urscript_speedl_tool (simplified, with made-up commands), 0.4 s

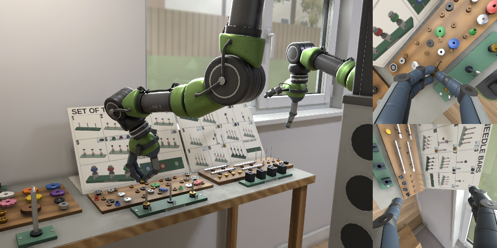R 358 167 1231, -28 72 64, -40 -69 60, 126, tips 0 -75 146, 12 74 147, -12 74 147. L -124 337 923, -9 94 32, 94 18 -28, 0, tips 0 8 145, 12 -8 146, -12 -9 146. Base. Camera 423, 0 19 98, 100 -2 0

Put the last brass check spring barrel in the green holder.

right: speedl(in_tool([0.000, 0.000, 0.000, 0.00, 0.00, 0.00]), a=5)
right: rq_move(0)
right: set_thumb([0.000, 0.000, 0.000])
right: set_index([0.000, 0.000, 0.000])
right: set_middle([0.000, 0.000, 0.000])
left: speedl(in_tool([0.027, 0.053, -0.036, 0.12, -0.19, 1.22]), a=5)
left: rq_move(255)
left: set_thumb([0.000, 0.000, 0.000])
left: set_index([0.000, 0.000, 0.000])
left: set_middle([0.000, 0.000, 0.000])
set_base([0.000, 0.000, 0.000])
